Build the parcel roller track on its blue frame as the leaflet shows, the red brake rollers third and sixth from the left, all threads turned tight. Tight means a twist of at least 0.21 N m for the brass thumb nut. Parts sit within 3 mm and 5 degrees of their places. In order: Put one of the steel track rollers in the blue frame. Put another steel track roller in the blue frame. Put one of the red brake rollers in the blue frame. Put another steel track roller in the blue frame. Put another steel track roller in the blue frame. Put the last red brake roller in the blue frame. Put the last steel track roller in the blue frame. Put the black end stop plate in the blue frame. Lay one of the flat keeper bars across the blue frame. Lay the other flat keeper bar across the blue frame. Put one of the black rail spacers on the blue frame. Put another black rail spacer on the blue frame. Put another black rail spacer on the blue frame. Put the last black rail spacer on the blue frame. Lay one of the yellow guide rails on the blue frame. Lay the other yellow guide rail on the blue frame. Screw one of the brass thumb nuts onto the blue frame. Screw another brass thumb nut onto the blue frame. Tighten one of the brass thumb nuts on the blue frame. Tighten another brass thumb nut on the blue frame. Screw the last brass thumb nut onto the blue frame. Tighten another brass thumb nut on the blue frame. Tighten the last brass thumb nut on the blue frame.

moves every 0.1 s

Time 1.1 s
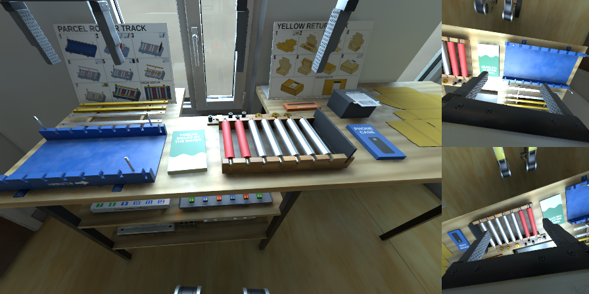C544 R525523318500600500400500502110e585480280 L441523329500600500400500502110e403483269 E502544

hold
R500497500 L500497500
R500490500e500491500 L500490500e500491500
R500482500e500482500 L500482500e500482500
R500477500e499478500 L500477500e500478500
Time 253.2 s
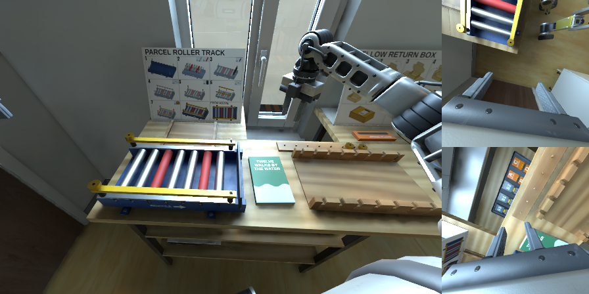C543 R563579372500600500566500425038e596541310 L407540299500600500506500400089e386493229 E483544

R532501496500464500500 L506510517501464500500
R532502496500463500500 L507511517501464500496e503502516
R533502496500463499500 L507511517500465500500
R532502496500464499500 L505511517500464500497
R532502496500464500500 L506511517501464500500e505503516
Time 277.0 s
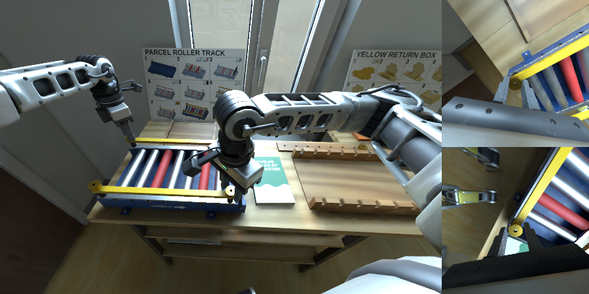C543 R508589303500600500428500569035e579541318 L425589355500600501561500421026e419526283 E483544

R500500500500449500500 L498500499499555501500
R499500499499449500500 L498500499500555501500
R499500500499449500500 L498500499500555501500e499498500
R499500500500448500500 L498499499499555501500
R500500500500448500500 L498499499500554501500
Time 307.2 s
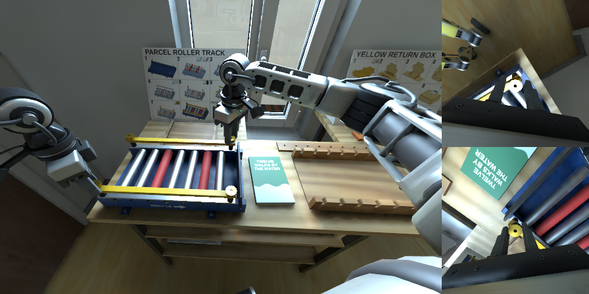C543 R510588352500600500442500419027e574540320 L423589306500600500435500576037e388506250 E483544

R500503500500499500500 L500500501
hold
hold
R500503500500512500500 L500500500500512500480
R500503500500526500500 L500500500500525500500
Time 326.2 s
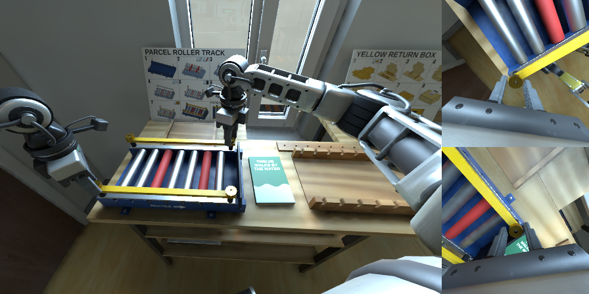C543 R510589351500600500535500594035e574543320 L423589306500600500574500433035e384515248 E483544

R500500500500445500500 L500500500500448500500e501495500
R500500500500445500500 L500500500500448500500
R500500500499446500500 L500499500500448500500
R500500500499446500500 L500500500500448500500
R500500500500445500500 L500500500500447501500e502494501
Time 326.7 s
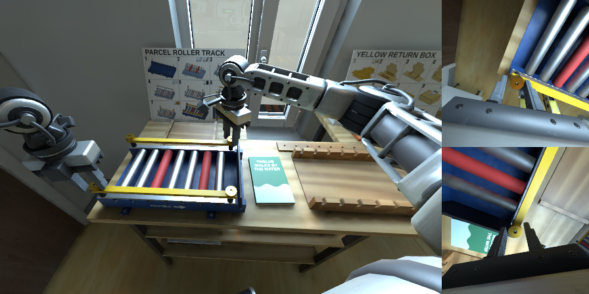C543 R510589351500600500437500578035e574541320 L423589306500600500597500526035e385513248 E483544

R500500500500445500500 L500500500500449501500
R500499500500445500500 L501500500500460500500
R500500500500446500500 L500501500500473500500
R500500500500446500500 L500500500500486500500
R500500500500445500500
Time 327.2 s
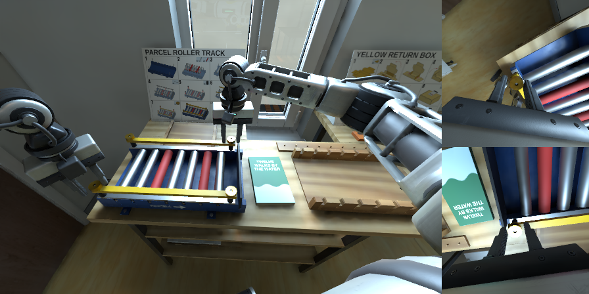C543 R510589351500600500401500485035e575540320 L423589306500600500569500572035e385512249 E483544

R500500500500445500500
R500500500500448500500 L499500500500500500500
R500500500500458500500
R500500500500471500500 L500500500
R500500500500485500500
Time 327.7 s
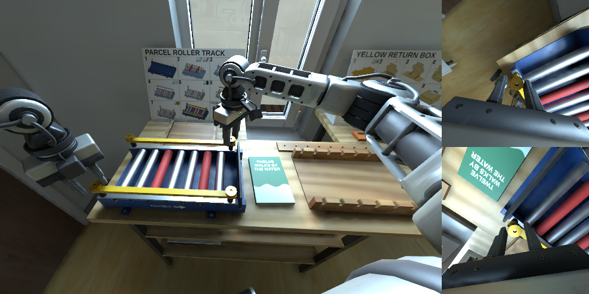C543 R510589351500600501439500421035e575539320 L423589306500600500569500572035e385512249 E483544

hold
hold
R500500500500513500482 L500500500500512500482
R500500500500527500500 L500500500500526500500e500500500
R500500500500540500500 L498500498500539501500
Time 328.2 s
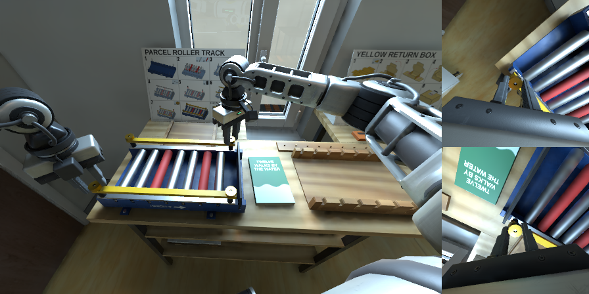C543 R510589351500600501421500439026e575539320 L423589307500600500585500552027e385512249 E483544

R500500500500550500500 L498500498500548500500
R500500500500554500500 L498500498499552500500
R500500500500554500500 L498500498499553501500e500501500
R500500499500555500500 L498500498500553501500
R499500499500555500500 L498500498500553501500
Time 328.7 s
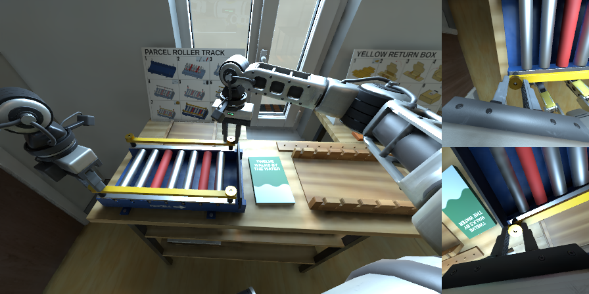C543 R510589351500600500407500536026e574540320 L423589307501600501591500458027e385514248 E483544

R499500499500554500500 L498500498499553501500
R499500500500554500500 L498500498499553501500e500502501
R499500500500555500500 L498500498500553501500
R499500500500555500500 L498500498500553501500
R499500500500555500500 L498500498500553501500e500501500
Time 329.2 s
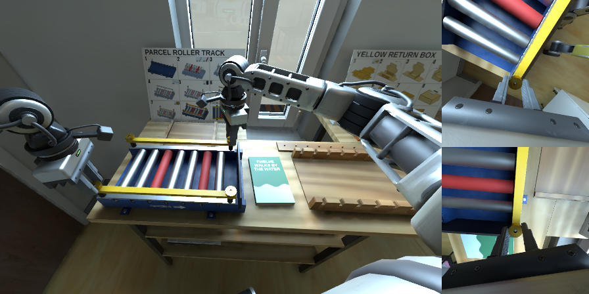C543 R510589351500600500483501599025e574542320 L423589307500600501513500401027e384516248 E483544

R499500500501555500500 L498500498499553501500
R499500500501554500500 L498500498500553501500
R499500500501554500500 L498500498500553500500
R499499500501555500500 L498500498499553501500e500501500
R500499500501555500500 L498500498499551501500
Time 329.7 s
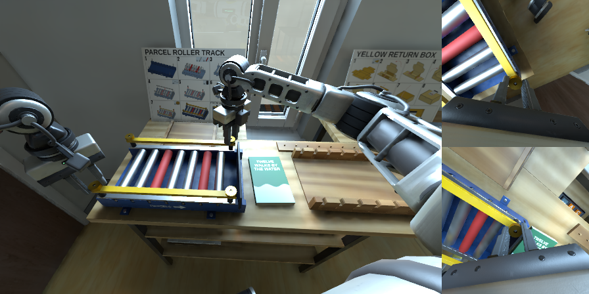C543 R510589351500600500576500564025e573544319 L423589307500600501424500435027e384517248 E483544

R499499500501554500500 L498500498499541501500
R499499500501554500500 L498500498499528500500
R499499500500555500490 L498500498499515500500
R499499500500555500500
R499499500500555499500
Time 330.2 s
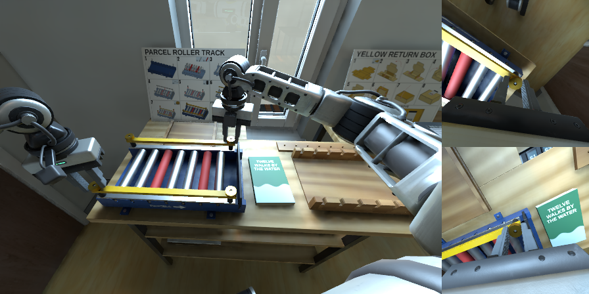C543 R510589351500600500594500467025e573547319 L423589307500600500406500466027e383518248 E483544

R499499500500555499500
R499499500500554500500
R499499500500554500500
R499499500500555500500
R499499500500553500500
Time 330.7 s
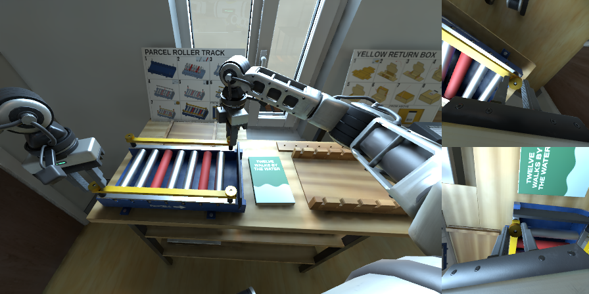C543 R510589351500600500520500402025e572550318 L423589307500600500406500466027e383518248 E483544

R499499500500542500500
R499499500500529500500
R499499500500515500500
hold
hold
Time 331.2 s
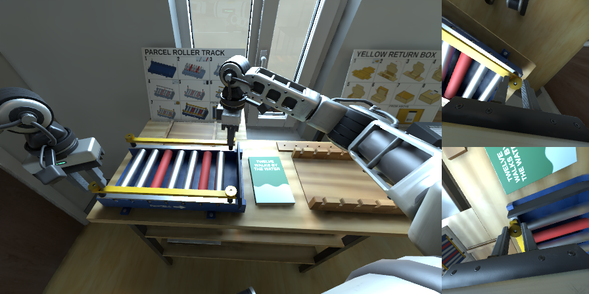C543 R510589351500600500483500401025e572551318 L423589307500600500406500466027e383518248 E483544

R499499500500488500510 L498500498500514501500
R499499500500473500500 L498500498500526501500e500497499
R499499500500460500500 L498500498499520501500
R500500500500451499500
R501500500500447499500
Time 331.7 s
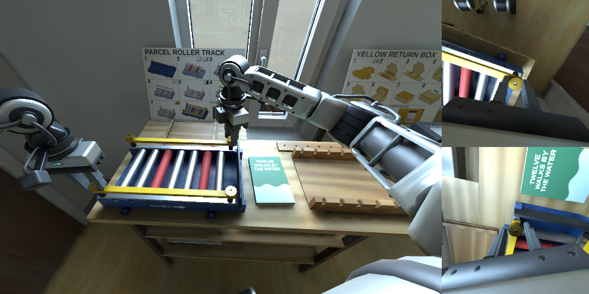C543 R510589352500600500547500412035e572549319 L423589307500600500400500491027e384518248 E483544

R500499500500447500500
R500500499500447501500
R500500499500447500500
R500500500500447500500
R499499500500447500500
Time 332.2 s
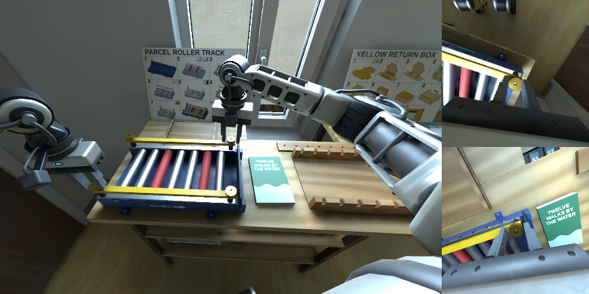C543 R510589352500600500600500493035e573546319 L423589307500600500400500491027e384518248 E483544

R500500500500447500500
R500499500500446500500
R500499500500446500500
R500500499500447500500
R500500499500447500500
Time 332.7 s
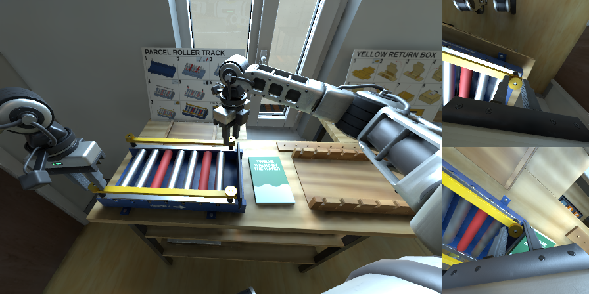C543 R510589351500600500559500581035e574544319 L423589307500600500400500491027e384518248 E483544

R500500500500447500500
R499499500500447500500
R500499500500447500500
R500500499500447500500
R500500499500447500500
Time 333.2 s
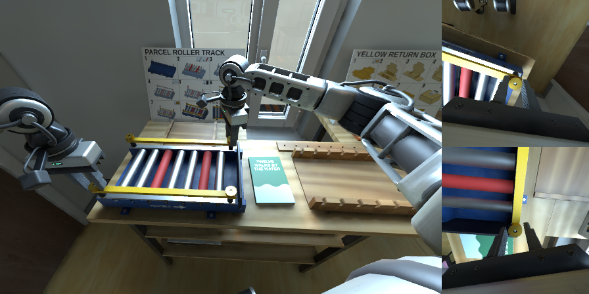C543 R510589351500600500462500593035e574542320 L423589307500600500400500491027e384518248 E483544

R499500500500446500500
R499500500500448500500
R500499500499459500500
R500499500499472500500
R500500499500486500500
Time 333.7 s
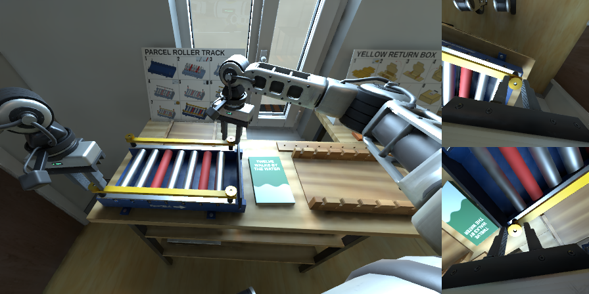C543 R510589352500600500409500542035e574540320 L423589307500600500400500491027e384518248 E483544

R499500499
R500500500500499500500
hold
hold
R500500499500513500482 L498500499500514500500
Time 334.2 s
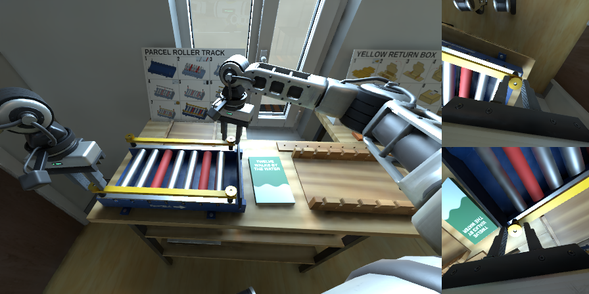C543 R510589352500600500410500543035e574540320 L423589307500600500400500494027e384518248 E483544

R500500499500527500500 L498500499500526500500
R499500500500540500500 L498500499500520501500
R499500500500549500500
R499499500500553500500
R499499500500554500500
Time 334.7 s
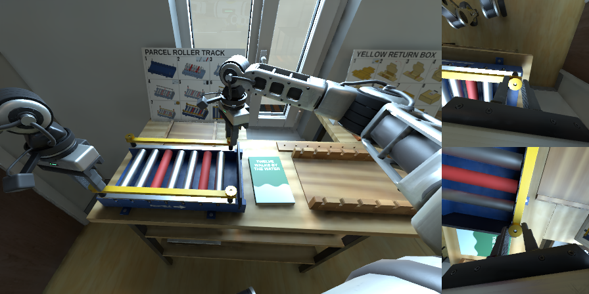C543 R510589352500600500472500596027e574542320 L423589306500600500401500517027e383518248 E483544

R499499500500555500500
R499499500500555500500
R499499500500554500500
R499499500500554500500
R499499500500554500500
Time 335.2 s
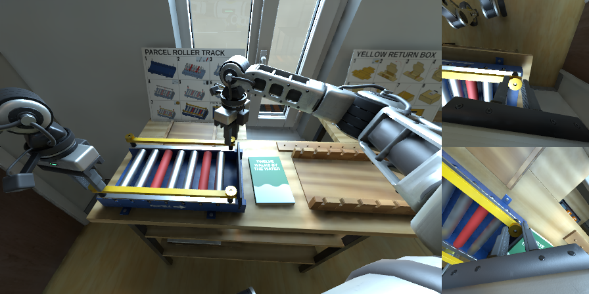C543 R510589351500600500568500573027e574544319 L423589306500600500401500517027e383518248 E483544

R499499500500554500500
R499499500500554500500
R499499500500554500500
R499499500500554500500
R499499500500555500500
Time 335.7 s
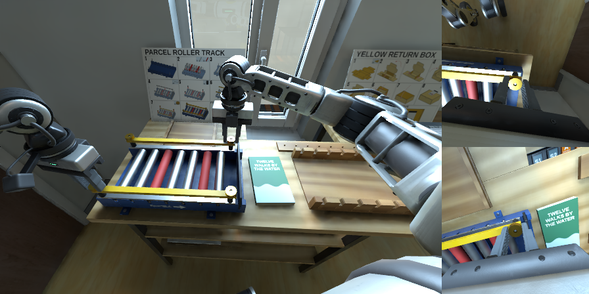C543 R510589352500600500598500480027e573546319 L423589306500600500401500517027e383518248 E483544

R499499500500555500500
R499500500500552500500
R499500500500542500500
R499500500500530500500
R499500500500516500500
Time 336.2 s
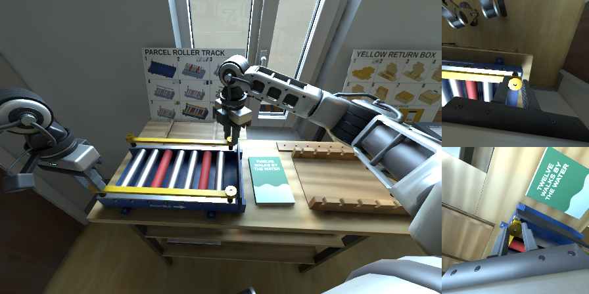C543 R510589351500600500558500418026e572548319 L423589306500600500401500517027e383518248 E483544

R500500501500506500500
hold
hold
R500500501500516500500
R500500501500528500500
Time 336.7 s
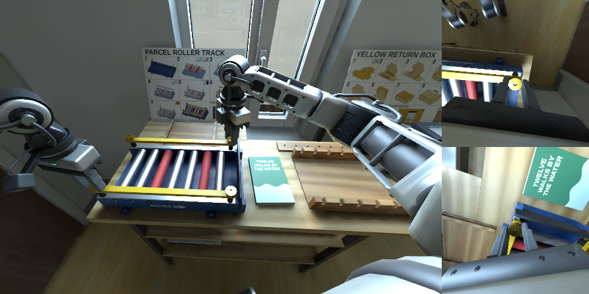C543 R510589352500600500543500410027e572549319 L423589306500600500401500517027e383518248 E483544

R500500500500520500500
hold
hold
R500500500500500500506 L498500500500500500506
hold
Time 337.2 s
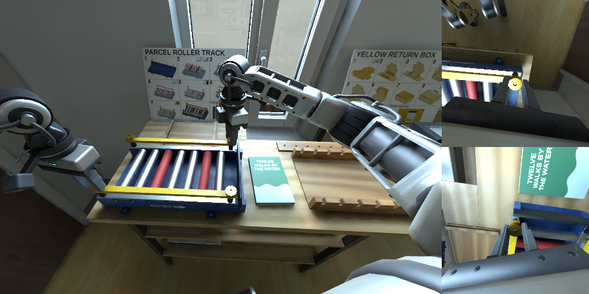C543 R510589351500600500532500405027e572549319 L423589306500600500402500517027e383518248 E483544

R500500500500500500510 L498500500500500501510
R500499500500500500508 L498500500500500501508
R500498500 L500498500
R500493500e500493502 L500493500
R500486500e501486503 L500488500
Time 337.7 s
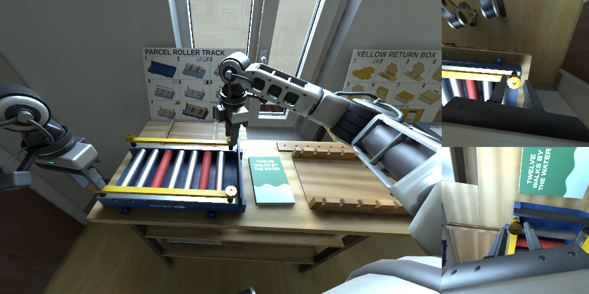C543 R510586352500600500532500405035e572548319 L423587306499600500402499517035e383518248 E483544

R501477499e503477504 L500479499
R503470497e507471503 L499471497
R509467491e514468500 L496466492500500500503
R516468484e521470496 L492465486
R524473477e529477491 L488466478
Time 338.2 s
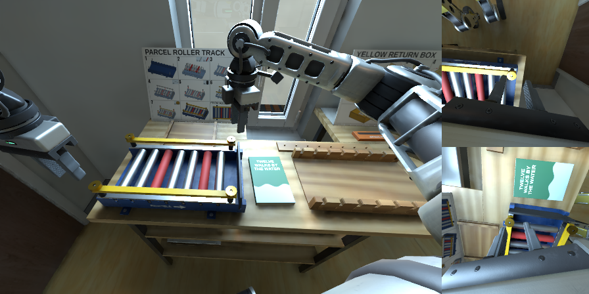C543 R515570346500600501532501405035e579533319 L420570302500600501402500517038e382512242 E483544

R530477472 L485469472
R532479470e536482482 L485472470
R532479470e535482480 L486475473
R530480471e531483479 L489482480
R527483474e527489480 L493489488
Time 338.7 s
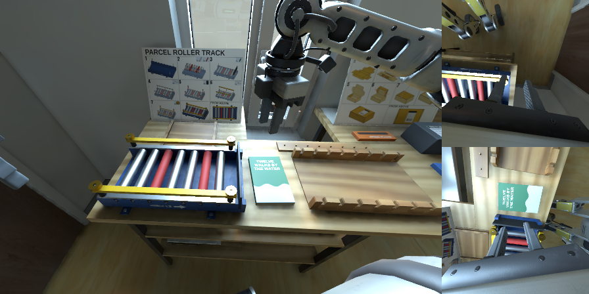C543 R532559331500600501532501405035e597524310 L413557288500600501402500517038e378512226 E483544

R521487481e518493485 L497495495499500500500
R513492488 L499499498
R506496495
hold
hold
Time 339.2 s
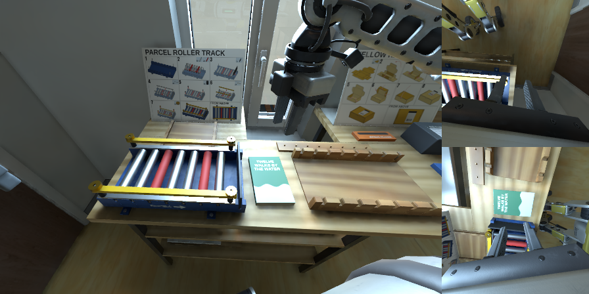C543 R537556326500600500532500405035e603522305 L413556287500600500401500517038e378512225 E483544

hold
hold
hold
hold
hold
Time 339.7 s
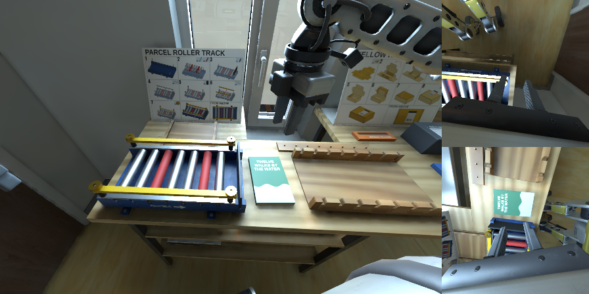C543 R537556326500600500532500405035e603522305 L413556287500600500401500517038e378512225 E483544

done
